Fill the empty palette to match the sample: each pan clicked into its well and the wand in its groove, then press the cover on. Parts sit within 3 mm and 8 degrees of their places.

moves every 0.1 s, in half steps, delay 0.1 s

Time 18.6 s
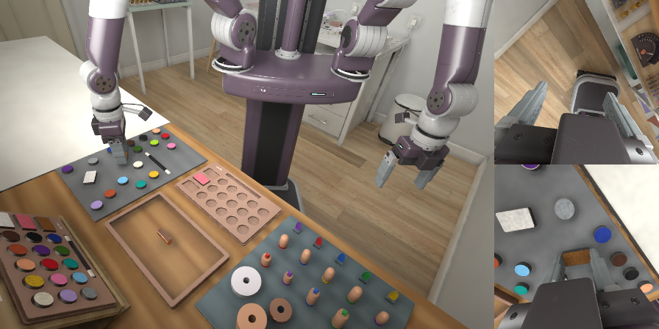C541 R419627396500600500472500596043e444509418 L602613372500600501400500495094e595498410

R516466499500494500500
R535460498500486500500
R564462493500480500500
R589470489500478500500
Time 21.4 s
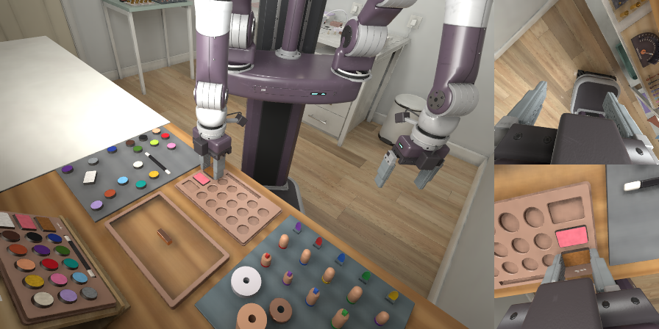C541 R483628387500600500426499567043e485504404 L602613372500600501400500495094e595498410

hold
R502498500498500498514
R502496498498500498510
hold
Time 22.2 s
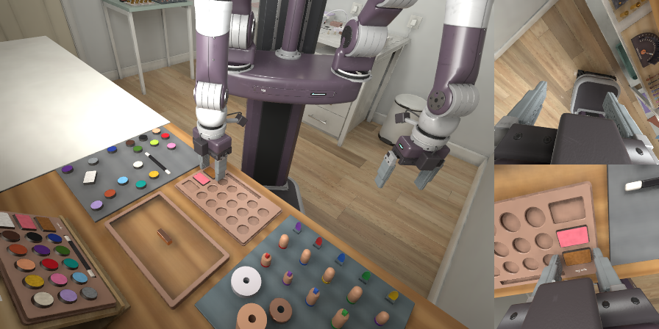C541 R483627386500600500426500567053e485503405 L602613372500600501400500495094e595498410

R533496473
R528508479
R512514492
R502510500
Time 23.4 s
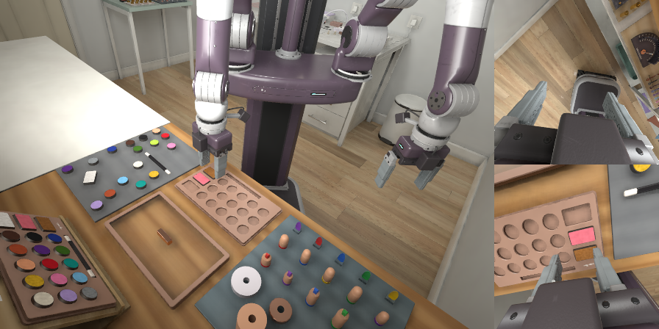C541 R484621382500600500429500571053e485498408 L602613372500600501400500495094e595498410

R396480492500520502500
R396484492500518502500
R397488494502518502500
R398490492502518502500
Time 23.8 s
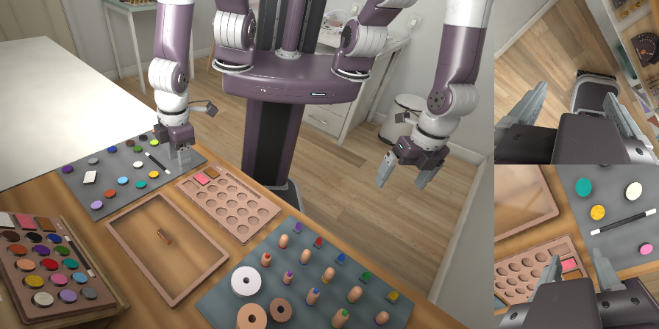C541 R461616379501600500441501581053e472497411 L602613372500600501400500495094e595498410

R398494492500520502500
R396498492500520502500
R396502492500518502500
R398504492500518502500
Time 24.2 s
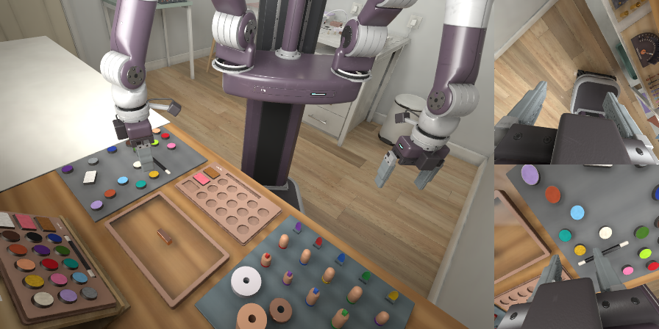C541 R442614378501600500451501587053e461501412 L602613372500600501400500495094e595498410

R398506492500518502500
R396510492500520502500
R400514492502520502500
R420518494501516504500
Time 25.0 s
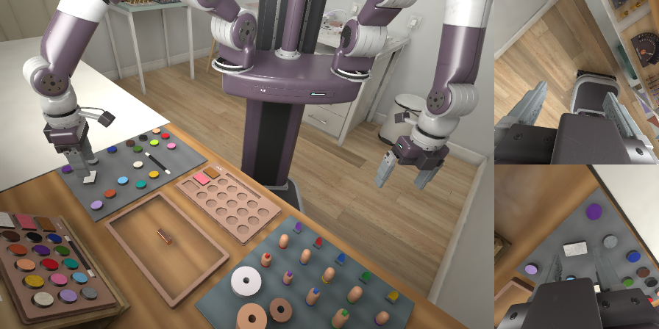C541 R405620374501600500474500597053e442516411 L602613372500600501400500495094e595498410

R502498502500500502500
R502500502
R504518501
R506536499
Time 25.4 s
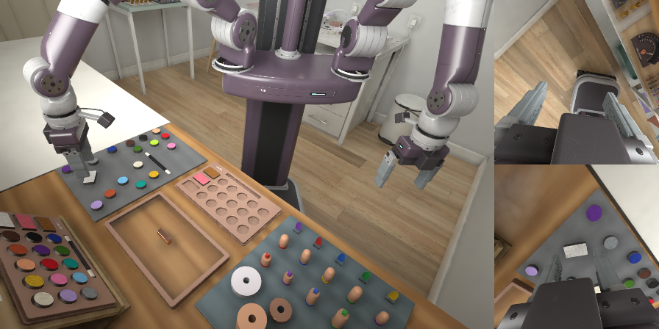C541 R405620374500600500474500597053e442516411 L602613372500600501400500495094e595498410

R506536499
R504524499
R502510500
R502502502
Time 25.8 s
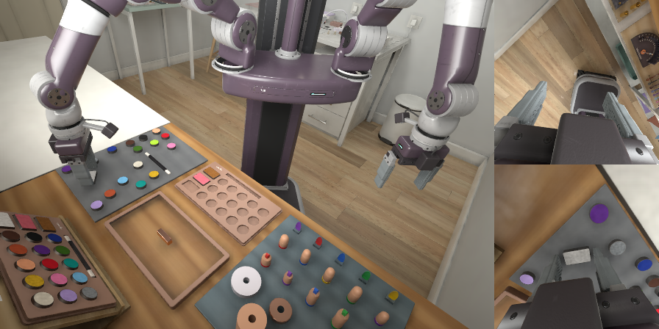C541 R406627374500600500474500597053e441520409 L602613372500600501400500495094e595498410

hold
hold
R502498502500500500460
R502498502500500500460
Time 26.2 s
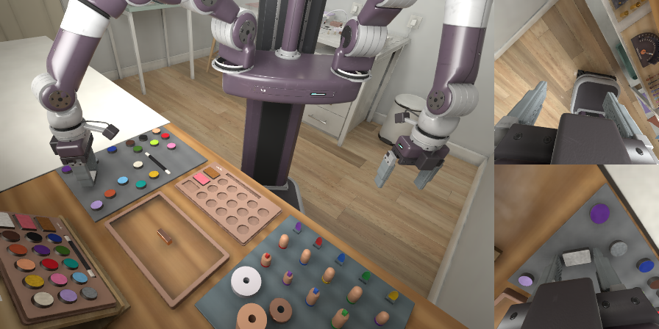C541 R406627374500600500474500597053e441521409 L602613372500600501400500495094e595498410

R502498500500500500460
R502496500500500502490
R500496500500500502490
R500488502500500500490
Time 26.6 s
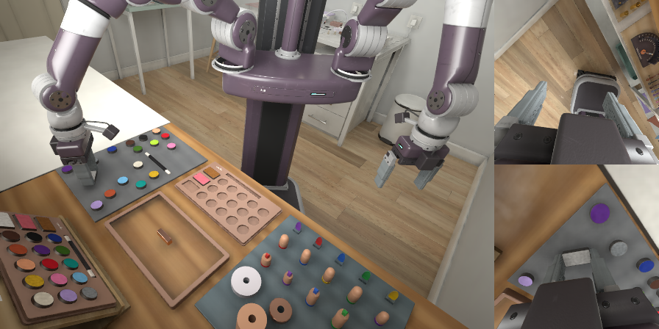C541 R406627374500600500474500597043e441521409 L602613372500600501400500495094e595498410

R504478503
R518466503500492500500
R536460502500486500500
R565462499500480500500
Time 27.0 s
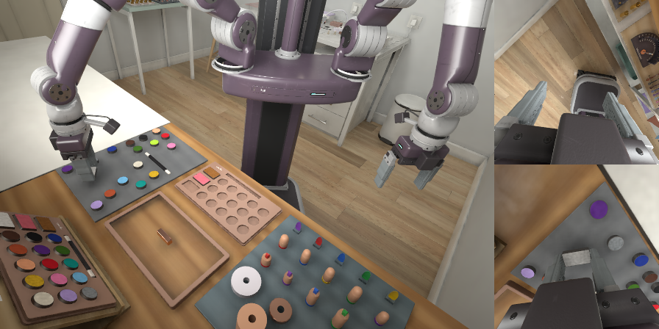C541 R408623374499600500471500596043e442518410 L602613372500600501400500495094e595498410

R591468500500476498500
R606476500500476498500
R611482501500476498500
R609488501500476498500
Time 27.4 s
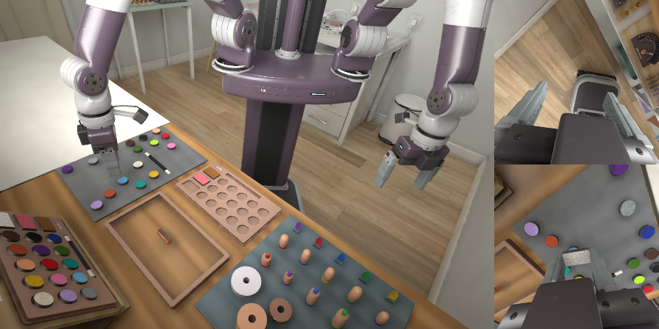C541 R426617373499600500456500590043e452507410 L602613372500600501400500495094e595498410

R609490501500474498500
R609496501500474498500
R609502501500474498500
R609508501500474498500
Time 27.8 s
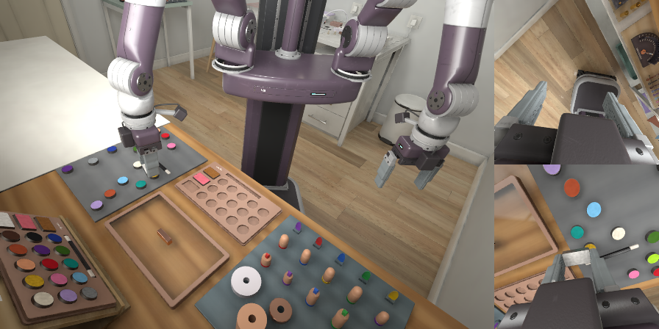C541 R449616373499600500440500580043e465501409 L602613372500600501400500495094e595498410

R605512502500476498500
R587518501500478498500
R563520501500482498500
R532514502500490498500
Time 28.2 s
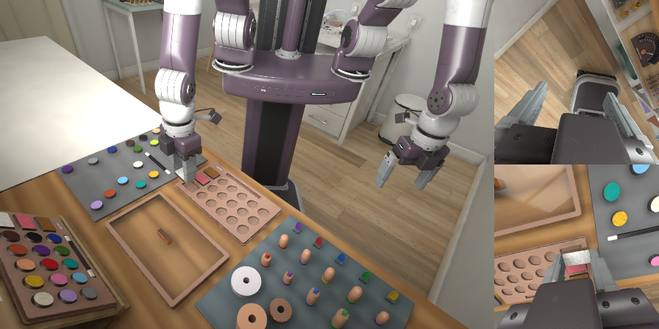C541 R468619373499600500428499569043e476500406 L602613372500600501400500495094e595498410

R512506502
hold
hold
R500516500
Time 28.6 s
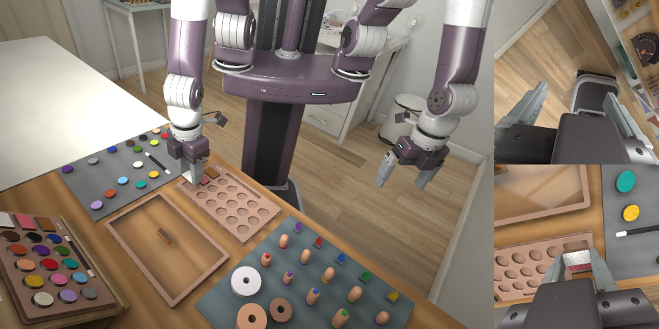C541 R471620373500600500426500567043e479501405 L602613372500600501400500495094e595498410

R500532500
R500532502
R500522502e495514481 Le500500500
R500516502
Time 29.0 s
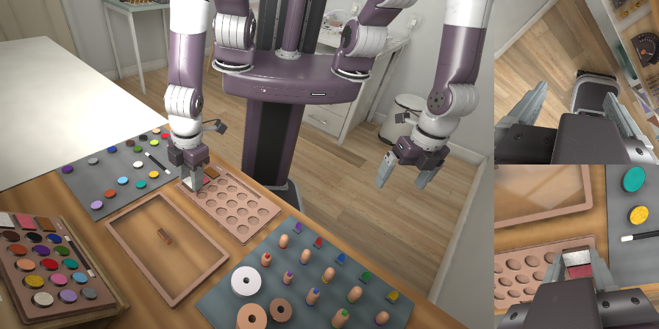C541 R471626373500600501426500567043e478505402 L602613372500600501400500495094e595498410

R500512500
R502508502
hold
hold
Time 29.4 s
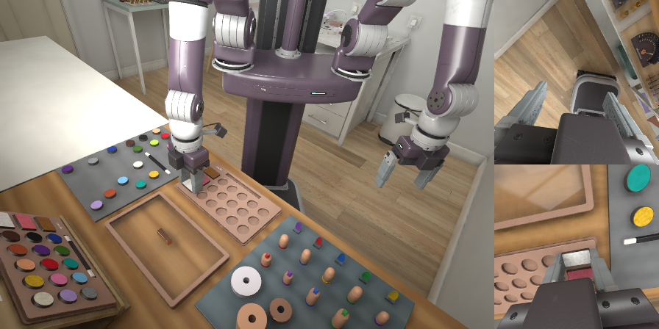C541 R471628373500600500426500567043e477507400 L602613372500600501400500495094e595498410

R502498502500500500514
R502496502500500500506
hold
R500496502
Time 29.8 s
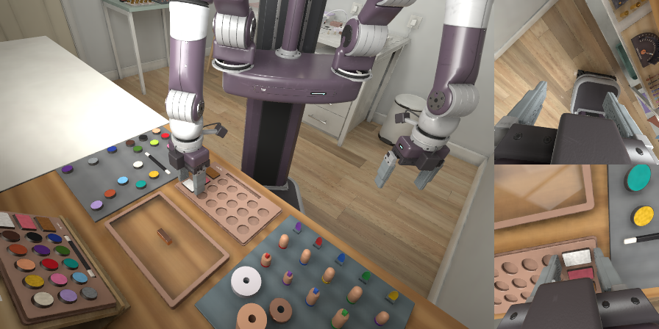C541 R471628373500600500426499567055e478507400 L602613372500600501400500495094e595498410

R500490502
R502482498
R519486483
R533496471
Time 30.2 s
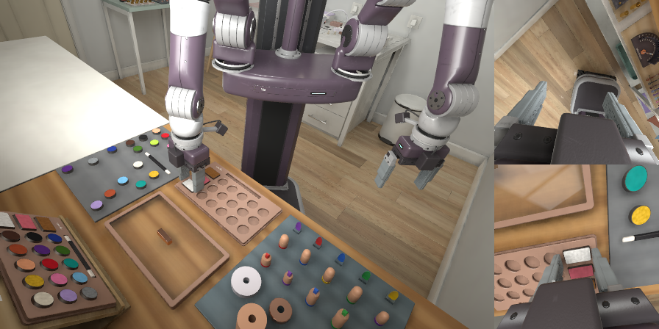C541 R472626373500600500426500567049e478505401 L602613372500600501400500495094e595498410

R527508476
R510514490
R500510500
R499500504
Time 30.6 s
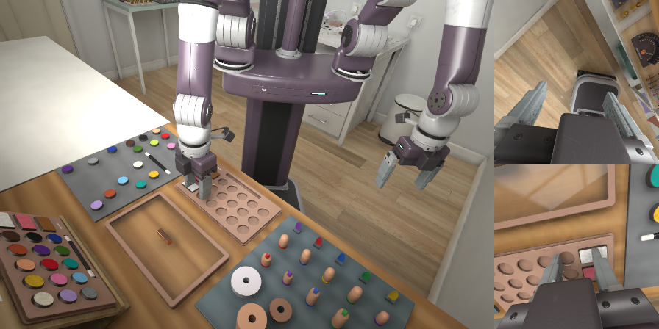C541 R476628369500600501426499567049e481507399 L602613372500600501400500495094e595498410

R499490504
R500478502498498500500
R495468503498490500500
R490466508500478500500
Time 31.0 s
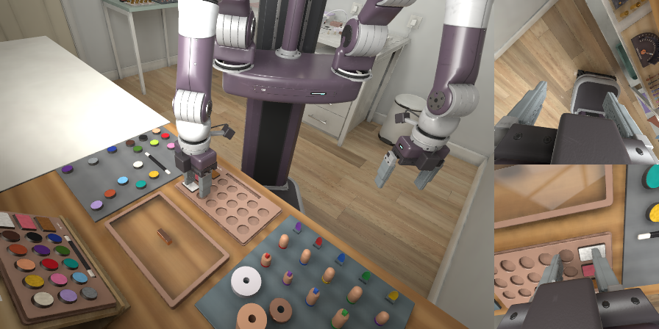C541 R476626369500600500426500567049e481506400 L602613372500600501400500495094e595498410

R483468515500470500500
R476472520500466500500
R471476523500464500500
R472478523502462500500
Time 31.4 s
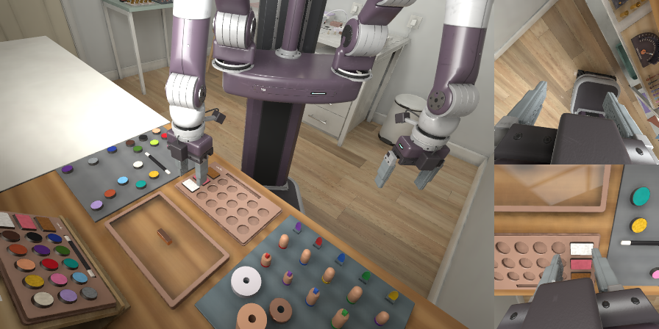C541 R472619372500600499412500548049e479501404 L602613372500600501400500495094e595498410

R471480523502462500500
R472482523500462500500
R472486523500464500500
R471486523500462500500
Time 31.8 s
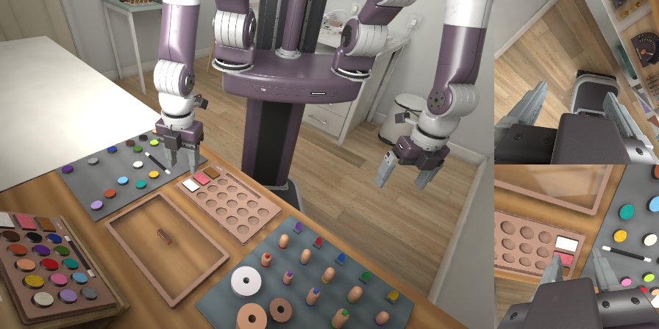C541 R466615377500600499403500523049e476497409 L602613372500600501400500495094e595498410

R471488523502462500500
R472490523500462500500
R472492523500464500500
R472494523500464500500
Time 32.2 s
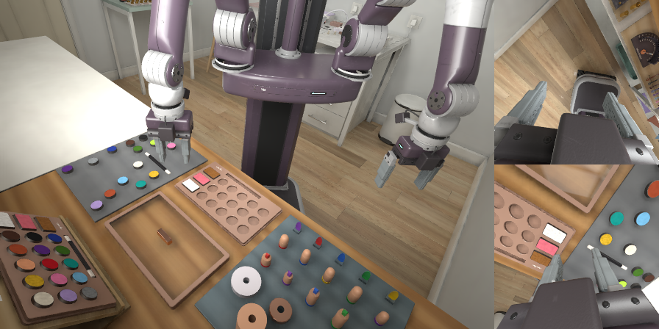C541 R460613381500600499400500495049e473495412 L602613372500600501400500495094e595498410

R472496523500462500500
R470498523500462500500
R470498523500464502500
R472500523500464502500
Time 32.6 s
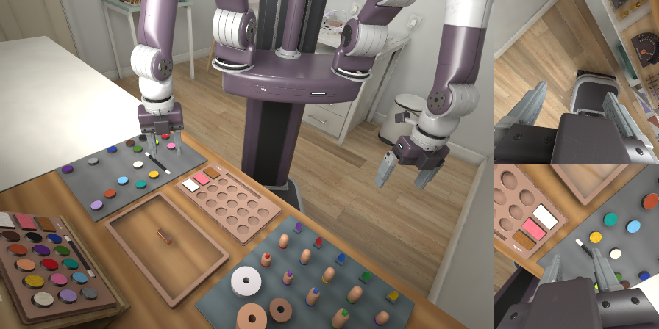C541 R453613386501600500405501468049e469494415 L602613372500600501400500495094e595498410

R473502524500462500500
R472504523502462500500
R471504523500464500500
R471504523500464500500
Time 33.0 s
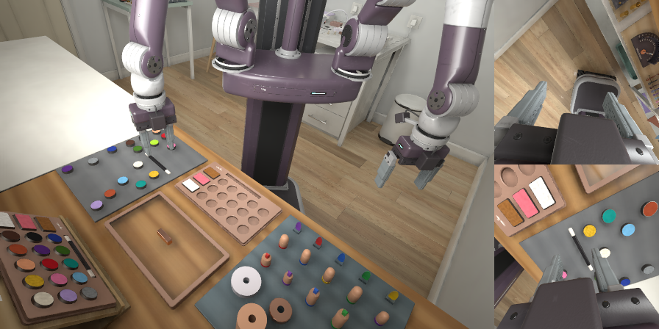C541 R447613390500600500417500444049e465494417 L602613372500600501400500495094e595498410

R478506521500466502500
R485508514500472502500
R493504507
R497500504500496500500
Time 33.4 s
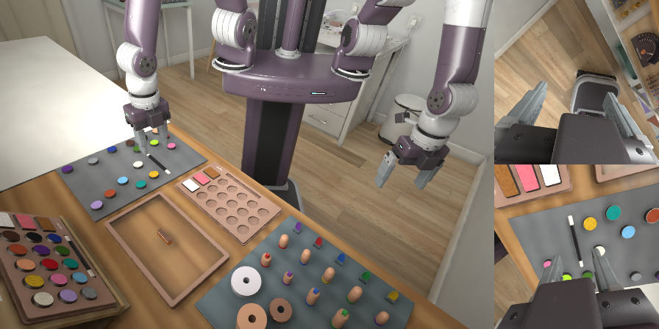C541 R443615393500600500430500428049e461495419 L602613372500600501400500495094e595498410

hold
hold
R504538501500500500475
R506572501
R506568501
